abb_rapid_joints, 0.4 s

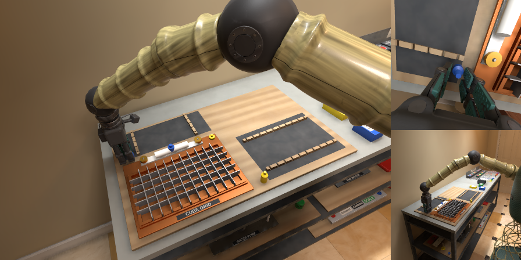R joints 116 -15 10 58 -3 -57 134, 937 53 894, 0 0 -100, -90 43 0, 28. Torso joints 618. Base. Camera 340 217 1490, 57 -47 -68, -69 -71 -9
MoveAbsJ [116.2,-14.8,9.8,58.2,-2.7,-57.1,134.3], vmax, fine, tool0;
g_MoveTo 28.4;
Set_torso [617.9];
Set_base [0.0,0.0,0.0];

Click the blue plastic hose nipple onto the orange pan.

MoveAbsJ [115.9,-15.2,9.7,57.3,-2.7,-57.6,134.6], vmax, fine, tool0;
g_MoveTo 0.0;
Set_base [0.1,0.0,0.0];
